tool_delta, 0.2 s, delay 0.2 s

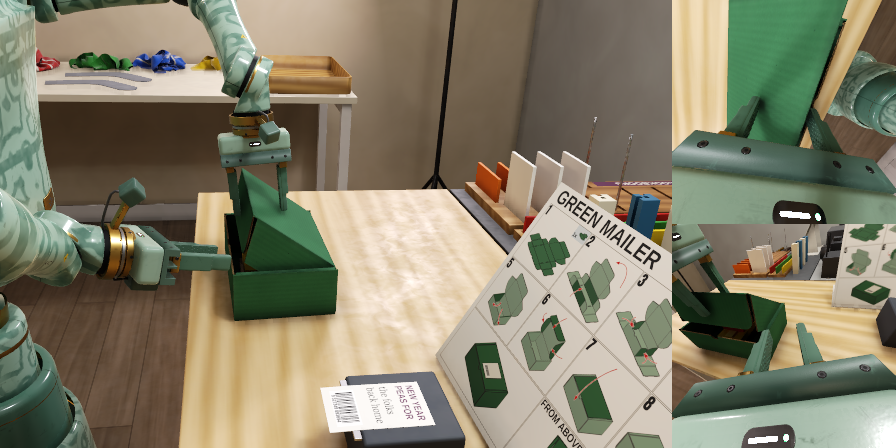R -148 397 811, 82 26 50, 54 -9 -84, 35. L -108 399 1018, 10 99 -8, -98 9 -20, 66. Base. Camera 542, 2 39 92, 100 -4 0

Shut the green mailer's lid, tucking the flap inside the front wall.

R512581494493513435496 L497505522508500500509 B500500500
